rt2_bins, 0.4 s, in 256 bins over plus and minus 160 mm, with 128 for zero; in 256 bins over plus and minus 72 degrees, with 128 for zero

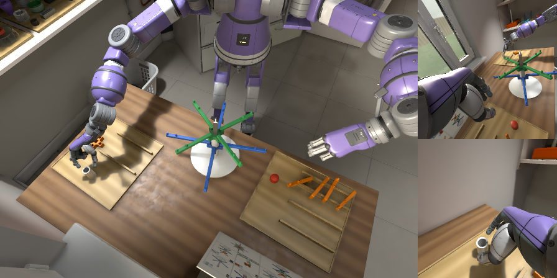R 614 -542 86, 54 10 -84, 17 -99 -1, 29, tips 15 16 124, 15 77 126, 7 43 74, -10 40 66. L 565 242 318, -16 -20 -97, -46 88 -11, 24, tips 15 -28 124, 24 -66 125, 6 -66 125, -10 -40 66. Base. Camera 930 -16 918, -51 -8 -86, -14 99 -1

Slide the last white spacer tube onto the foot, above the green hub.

0 133 127 108 128 128 128 179 128 128 128 128 128 128 128 128 128 128 128 128 128 128 128 128 128 128 191 128 128 128 128 128 128 128 128 128 128 128 128 128 128 128
